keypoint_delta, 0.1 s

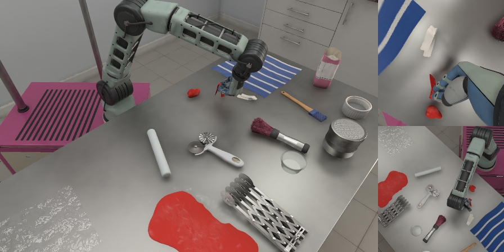R 138 624 849, -57 49 66, 32 87 -37, 0, tips 13 29 104, 18 40 105, 3 39 105, -11 38 102, -23 40 92. Camera 697, 0 71 71, 100 0 0

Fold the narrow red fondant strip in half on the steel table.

R500497487506519493508517491t501509498i499496499m500499499l500500500
